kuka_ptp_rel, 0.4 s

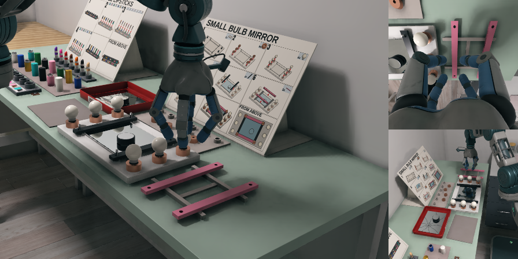R joints -18 73 42 75 0 63 80, 492 -329 115, -1 0 -100, -70 -71 0, 48, tips 0 -33 157, 33 0 157, 0 34 157, -34 0 157. Torso joints 590. Camera -69 -1047 501, 58 72 -38, 79 -62 4

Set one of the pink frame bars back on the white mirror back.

PTP_REL {A1 16.34, A2 -13.24, A3 10.50, A4 -14.91, A5 0.15, A6 4.34, A7 -3.24}
GRIP(48.1)
